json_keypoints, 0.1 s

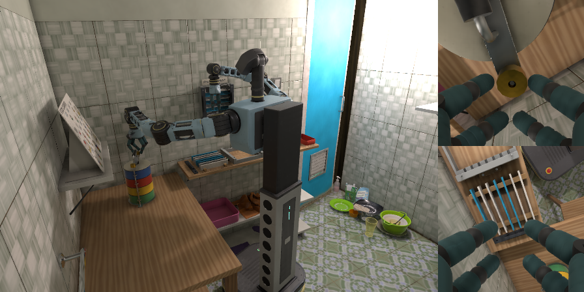R 404 -20 450, 0 0 -100, -80 60 1, 22, tips 19 -19 131, 19 19 131, -19 19 131, -19 -19 131. L 574 429 257, 0 0 -100, 78 63 0, 29, tips 19 22 131, 19 -23 131, -19 -10 127, -19 10 127. Base. Camera -806 987 817, 71 -60 -37, -66 -75 -5
{"right": {"points": [404.2, -20.3, 570.3, 420.7, -32.6, 450.2, 386.7, -7.4, 450.4], "thumb": [18.5, -19.1, 130.7], "index": [18.6, 19.4, 131.3], "middle": [-18.6, 19.1, 130.8], "ring": [-18.6, -19.1, 131.0]}, "left": {"points": [574.3, 429.3, 376.9, 593.3, 444.5, 256.9, 555.2, 413.8, 256.9], "thumb": [18.5, 22.4, 130.5], "index": [18.6, -22.6, 131.0], "middle": [-18.6, -9.7, 126.7], "ring": [-18.6, 9.5, 126.6]}, "base": [0.0, 0.0, 0.000]}

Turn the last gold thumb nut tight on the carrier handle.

{"right": {"points": [404.5, -20.0, 570.3, 420.9, -32.4, 450.2, 386.9, -7.2, 450.4], "thumb": [18.5, -19.9, 130.8], "middle": [-18.6, 18.5, 130.8], "ring": [-18.6, -19.5, 131.0]}, "left": {"points": [580.5, 439.1, 376.8, 587.0, 461.6, 256.7, 573.8, 416.0, 256.8], "thumb": [18.5, 21.4, 130.5], "index": [18.6, -21.6, 131.0], "middle": [-18.6, -16.7, 128.7], "ring": [-18.6, 15.5, 128.6]}}
